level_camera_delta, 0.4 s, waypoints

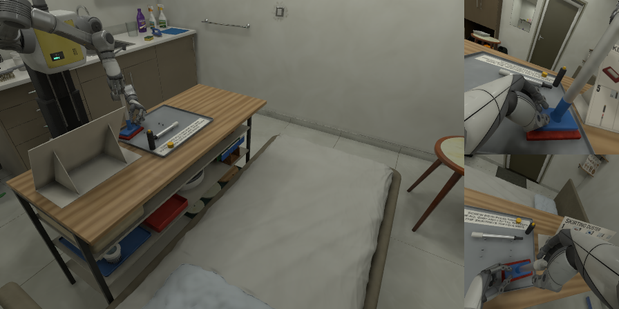R -570 541 1338, -12 97 23, 43 26 -86, 34, tips 14 26 134, 25 76 136, 6 76 135, -11 76 131. L -557 757 1380, -18 56 -81, -97 2 23, 11, tips 16 -37 134, 26 -63 135, 7 -66 136, -11 -43 71. Base. Camera 1630, 0 58 81, 100 0 0

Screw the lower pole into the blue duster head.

R505500497501413500490t501505500i501494500m500495500r500495500 L499512501502500502499t500500500i499499501m498503500r500501500 B500500500
